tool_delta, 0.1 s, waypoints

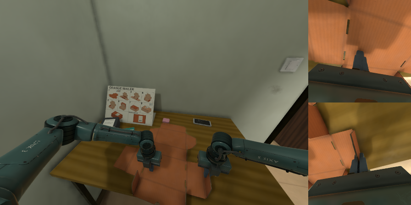R 242 514 249, 0 100 -1, 96 0 -29, 3. L -13 559 300, 9 100 -3, 95 -10 -28, 0. Base. Head 11 29. Camera 574, 0 49 87, 100 0 0

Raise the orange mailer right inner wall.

R501478455502500500497 L500499510500500500500 B500500500
